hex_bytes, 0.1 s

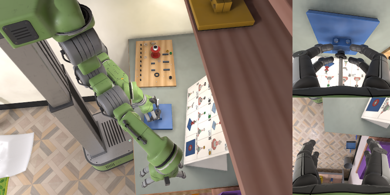R 20 800 165, 0 100 0, 98 0 20, 126, tips 18 -74 147, 18 74 147, -18 74 147, -18 -74 147. L 1 1003 532, 44 90 3, -6 0 100, 36, tips 18 26 131, 18 -26 130, -18 -26 131, -18 26 130. Base. Camera 1062, -4 85 53, 100 5 0

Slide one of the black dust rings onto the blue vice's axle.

8008008008008008000008008008008008008008008008008008008007ED8057DD7F08037E9BE48007C17F380081B8018008268018007D87FE800800800
